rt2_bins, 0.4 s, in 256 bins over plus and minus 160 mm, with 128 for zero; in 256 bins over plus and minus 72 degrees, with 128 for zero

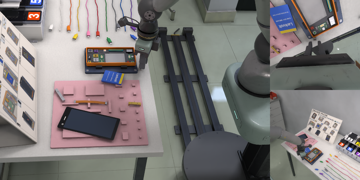R 445 -66 31, 0 0 -100, -39 -92 0, 19. Camera 645 898 918, -13 -68 -72, -99 10 8

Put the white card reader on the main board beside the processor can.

0 128 128 117 128 128 128 210
